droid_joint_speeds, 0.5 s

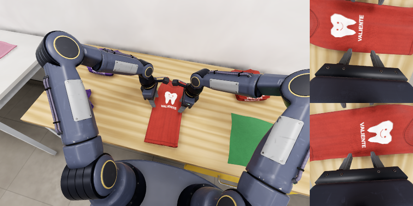R joints 5 57 32 91 -47 49 -41, 496 -14 885, 0 23 -97, 100 2 0, 57. L joints 15 48 25 97 -37 45 -59, 495 129 884, 0 -23 -97, -100 -2 0, 58. Torso joints 549. Base. Head 14 56. Camera 43 18 1551, 54 13 -83, 24 -97 0

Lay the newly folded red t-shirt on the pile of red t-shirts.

[-0.07, 0.16, -0.09, -0.05, -0.08, -0.11, 0.05, 0.48, -0.06, 0.15, -0.09, 0.00, -0.08, -0.15, 0.08, 0.48, 0.000, 0.000, 0.000, 0.000, 0.00, 0.00]
